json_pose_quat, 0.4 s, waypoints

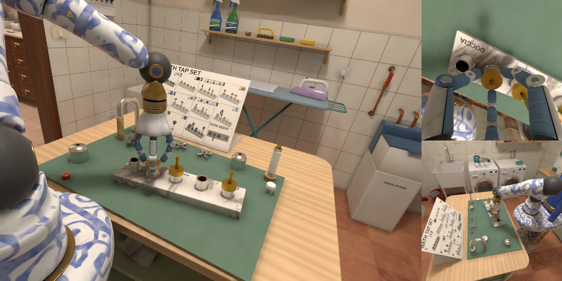R 408 9 84, 0 0 -100, 9 -100 0, 46, tips 0 -31 146, 27 15 146, -27 16 147. Base. Camera -48 -334 440, 84 33 -44, 42 -90 13
{"arm": {"position": [0.408, 0.009, 0.084], "rotation": [0.002, 0.999, 0.047, -0.002], "gripper": 0.046, "thumb": [0.000, -0.031, 0.146], "index": [0.027, 0.015, 0.146], "middle": [-0.027, 0.016, 0.147]}, "base": [0.000, 0.000, 0.000]}

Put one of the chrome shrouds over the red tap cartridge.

{"arm": {"position": [0.435, -0.012, 0.142], "rotation": [0.002, 0.979, 0.202, 0.001], "gripper": 0.055, "thumb": [0.000, -0.036, 0.147], "index": [0.031, 0.018, 0.146], "middle": [-0.032, 0.018, 0.147]}}
